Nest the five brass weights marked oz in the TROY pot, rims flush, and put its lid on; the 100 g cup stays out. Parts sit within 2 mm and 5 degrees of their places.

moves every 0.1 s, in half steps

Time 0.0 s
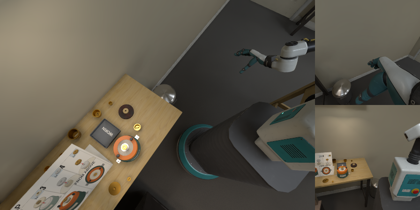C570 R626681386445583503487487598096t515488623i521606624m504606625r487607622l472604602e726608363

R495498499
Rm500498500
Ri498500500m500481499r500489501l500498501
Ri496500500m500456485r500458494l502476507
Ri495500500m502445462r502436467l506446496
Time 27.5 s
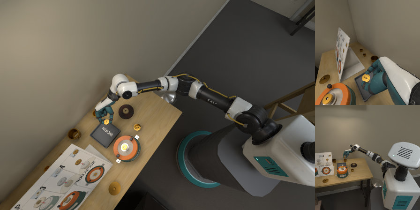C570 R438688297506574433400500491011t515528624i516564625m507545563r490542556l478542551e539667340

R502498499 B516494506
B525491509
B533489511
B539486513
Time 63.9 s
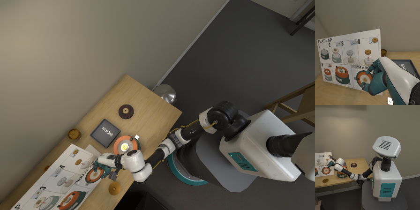C570 R435697234454565439420500561016t515525624i515568625m506543574r490540566l479539560e533717277

R532576425491474505500
R541574432491476505500
R546576440491478505500
R541568455493480504500
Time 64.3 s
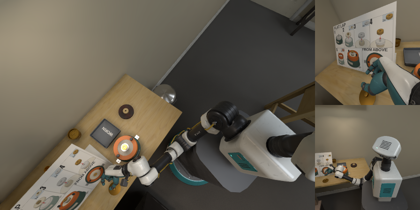C570 R443713219463560429411500546016t515525624i515568625m506543574r490540566l479539560e547722275

R531558470495484503500
R517538485497490502500
R509522495
R504506500500498500500
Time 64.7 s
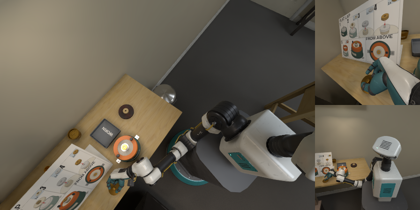C570 R447722214468557424408500539016t515525624i515568625m506543574r490540566l479539560e552724276

hold
hold
R502496499
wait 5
R500498500
hold
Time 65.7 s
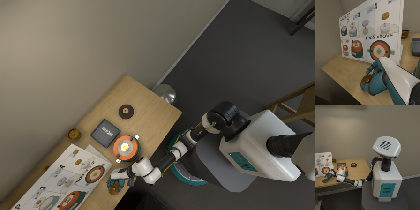C570 R447723214469557424408500538016t515525624i515568625m506543574r490540566l479539560e552724276

hold
hold
R502506499
R502516499
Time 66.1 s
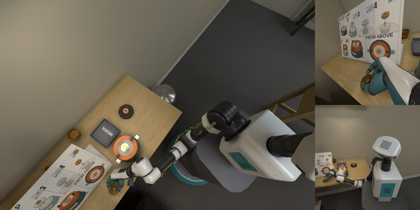C570 R447724214469558424408500538016t515525624i515568625m506543574r490540566l479539560e552724276

R501520502
R501514502
R503508501
hold
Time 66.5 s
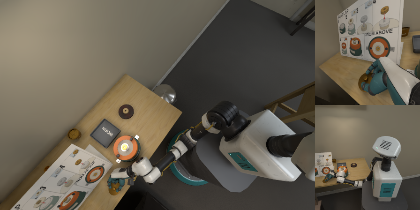C570 R447727214469557424408500538016t515525624i515568625m506543574r490540566l479539560e553724277

hold
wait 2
Rt500505500i500496500
hold
Rt500505500i500496500
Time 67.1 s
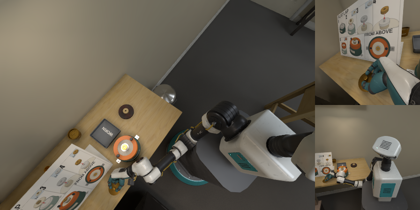C570 R447727214469557424408500538010t515529624i515565625m506543574r490540566l479539560e553724277

Rt500504500i500495500
Rt500504500
Rt500504500i500495500
Rt500501500
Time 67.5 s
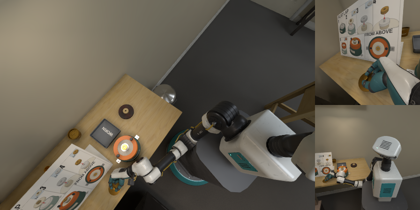C570 R447727214469557424408500538005t515532625i515560626m506543574r490540566l479539560e553724277

Rt501505498i501495498m500500499r500500499l500500499
Rt501511496i502490496m500500497r500500497l500500497
Rt501516494i502486494l501500497
R502490499t501515495i502487495m500500497r500500497
R502482499m500500497r500500497l501501498
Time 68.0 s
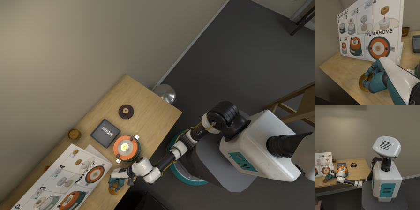C570 R447727214469558424408500538003t514534624i516559625m506544571r490540563l479539557e553724277

R497464502m500500497r500500497l501500498
R489448504m500500497r500500497l500500498
R476428510498502501500t503514496m500500497r500500497l500500498
R461416513500504500500
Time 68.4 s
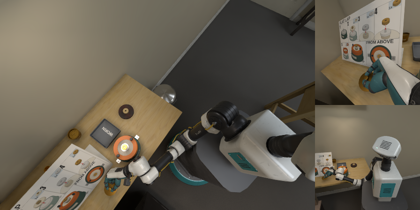C570 R443716216468557424408500539003t514534624i516559625m507544567r491540559l479540554e548723277

R451408520500506500500m500500497r500501498l500501498
R447408524500506500500
R449410535500506500500m500500497r499501498l500501498
R455410545500506500500
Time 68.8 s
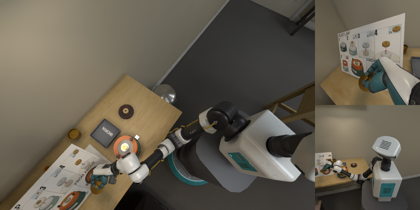C570 R431698222465557426410501543003t515534624i516559625m507544564r490541557l479541552e532716277

R472418558501508502500
R494428573501510502500m500501499r500502499l500501499
R521450583500514500500
R541468589500516500500
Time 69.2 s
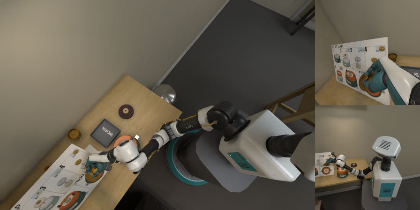C570 R431686238459557429414500550003t515534624i516559625m507545563r490542556l478542551e523713289

R550486593500520500500
R551500598500524500500
R538512596500526500500
R519520591500528500500
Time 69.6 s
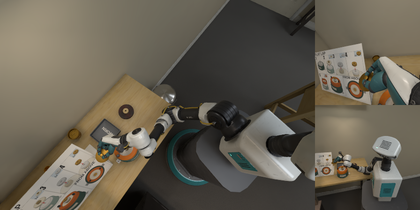C570 R439687258447557437424500565003t515534624i516559625m507545563r490542556l478542551e527712314

R488526582500526500500
R455530569500518500500
R429532553502510499500
R414532539502500499500
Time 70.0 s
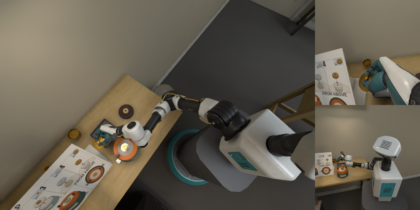C570 R428694272441557444431501573003t515534624i516559625m507545563r490542556l478542551e526702332

R405532528501494502500
R400532524501488502500
R402530523500486500500
R403530525500486500500
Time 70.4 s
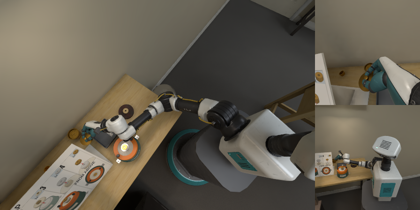C570 R407702278446558439425501567003t515534624i516559625m507545563r490542556l478542551e520699329

R408530529501486502500
R415530529501486502500
R427526529499488503500
R436524526499492503500
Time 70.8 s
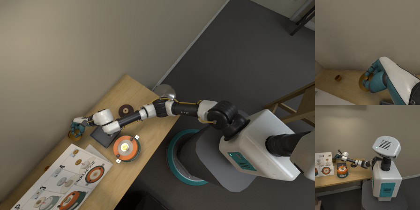C570 R389709284452557434419500559003t515534624i516559625m507545563r490542556l478542551e512697320

R449522521501494502500
R463522512500494500500
R478516506
R491510501
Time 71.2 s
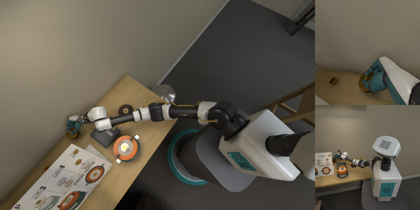C570 R382714287454557432418501557003t515534624i516559625m507545563r490542556l478542551e506693312

R499502498501500502500t504514495
hold
hold
hold
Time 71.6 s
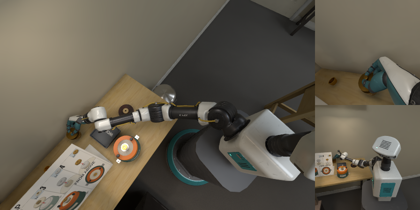C570 R381714287454557432418500557003t516534624i516559625m507545563r490542556l478542551e506693311

hold
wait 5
R506492499
Rt501514496
hold
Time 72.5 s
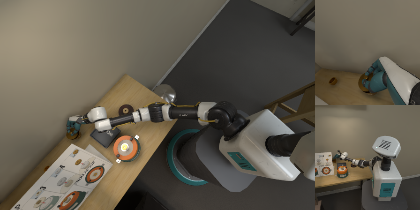C570 R381714287454557432418500557003t516534624i516559625m507545563r490542556l478542551e506693311

R505494501
hold
hold
R503498498503500501500
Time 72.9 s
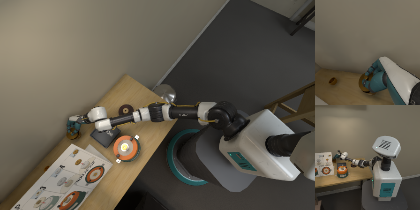C570 R382714287454557432418500557003t515534624i516559625m507545563r490542556l478542551e506693311

R503502498
R503506498
R503506501
R504504500
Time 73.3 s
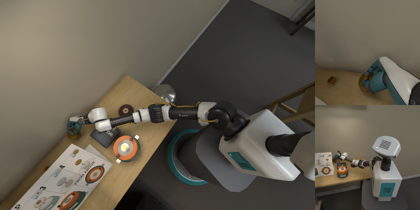C570 R381716287454558433418499557003t515534624i516559625m507545563r490542556l478542551e506693310

R504500500
R504500500
hold
R504496500
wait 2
Rt501507498i501493498
Rt499500500i500499500
Rt500498500i500502500
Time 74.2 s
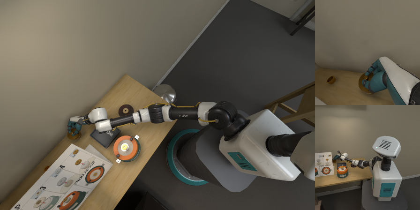C570 R381717287453558433418499557005t515533624i516560625m507545563r490542556l478542551e506693310

Rt500496500i500504500
Rt500489500i500511500m500500502r500499502l500499501
Rt500484500i500517500m500500504r500497503l500500503
Rt500487500i500512500m500499504r500498506l500499503
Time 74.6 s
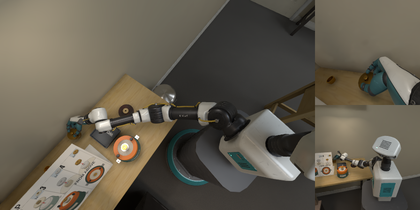C570 R381717287453558433418499557024t515520624i516574625m507545566r490540558l478541553e506693310

Rt500493500m500498508r500499504l501498506
Rt500498500m499499507r500500503
Rr500500502l500500503
Rm500501503r500500502l500500502
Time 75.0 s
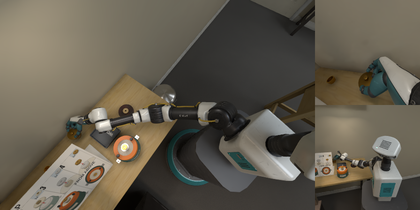C570 R381717287453558433418499557029t515516624i516576625m506543573r490540563l478540558e506693310

Rr500500502
R504488500m500500501r500500502
R504474500r500500502
R507452500l501499501
R512426500
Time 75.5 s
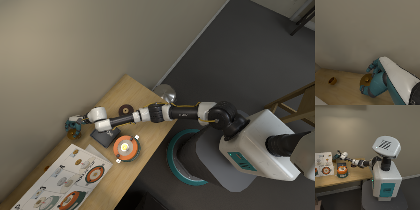C570 R382713287453558433418499557029t515516624i516576625m506544574r490540565l479539559e506693311

R524412502498500501500
R540414502497500502500
R553430503495498503500
R559448502495498503500
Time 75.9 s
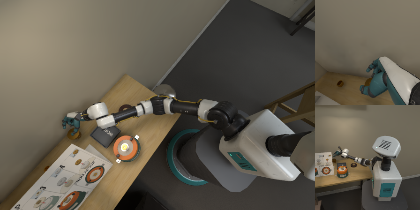C570 R388697288452556432418499557029t515516624i516576625m506544574r490540566l479539560e509690324

R557466501
R547482500
R534490499496498500500
R522494498
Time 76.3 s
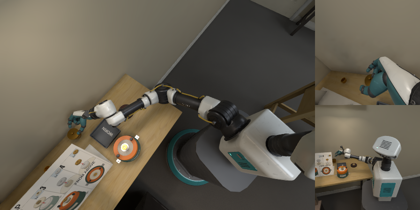C570 R398692288452554431418500557029t515516624i516576625m506544574r490540566l479539560e515686338

R513496499
hold
hold
hold
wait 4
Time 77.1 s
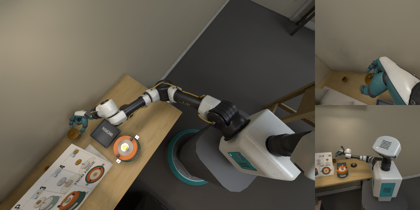C570 R399692288453553430417500556029t515516624i516576625m506544574r490540566l479539560e515684340

hold
hold
R500498500
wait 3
R504496500
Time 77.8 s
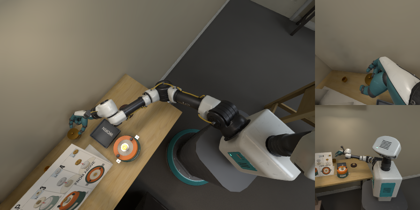C570 R399693288453553430417500556029t515516624i516576625m506544574r490540566l479539560e515685339

hold
hold
hold
hold
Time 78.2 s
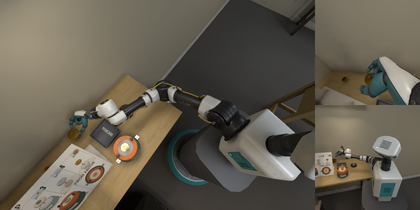C570 R399693288453553430417500556029t515516624i516576625m506544574r490540566l479539560e515684340

hold
hold
hold
hold
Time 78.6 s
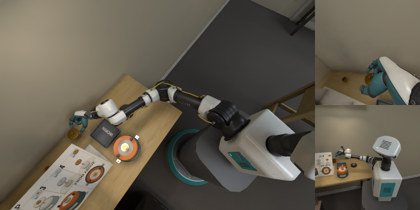C570 R399693288453553430417500556029t515516624i516576625m506544574r490540566l479539560e515684340

done
